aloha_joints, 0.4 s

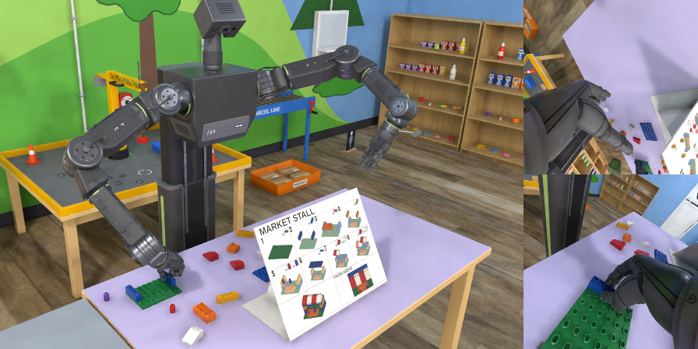R joints 29 74 -75 92 120 -58 -97, 266 -335 28, -27 2 -96, -6 100 4, 9, tips 14 29 103, 17 51 104, 7 50 105, -8 34 49, -15 29 50. L joints 122 50 -146 79 141 -81 120, 496 310 301, 2 -80 -60, 53 -50 69, 81, tips 13 10 103, 18 -89 104, 3 -90 105, -11 -90 102, -24 -88 86. Torso joints 774. Base. Camera 1355 -1003 865, -67 64 -37, 68 73 3
[2.132, 0.878, -2.545, 1.387, 2.463, -1.407, 2.097, 1.00, 0.013, 0.010, 0.103, 0.018, -0.089, 0.104, 0.003, -0.090, 0.105, -0.011, -0.090, 0.102, -0.024, -0.088, 0.086, 0.500, 1.286, -1.313, 1.611, 2.090, -1.005, -1.689, 0.11, 0.014, 0.029, 0.103, 0.017, 0.051, 0.104, 0.007, 0.050, 0.105, -0.008, 0.034, 0.049, -0.015, 0.029, 0.050, 0.774, 0.000, 0.000, 0.000]

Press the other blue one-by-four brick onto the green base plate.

[2.130, 0.875, -2.544, 1.384, 2.465, -1.408, 2.097, 1.00, 0.013, 0.010, 0.103, 0.018, -0.089, 0.104, 0.003, -0.089, 0.105, -0.011, -0.090, 0.102, -0.024, -0.088, 0.086, 0.491, 1.264, -1.314, 1.579, 2.089, -1.002, -1.706, 0.00, 0.016, 0.063, 0.083, 0.017, 0.033, 0.096, 0.004, 0.032, 0.094, -0.008, 0.034, 0.049, -0.014, 0.029, 0.051, 0.774, 0.000, 0.000, 0.000]
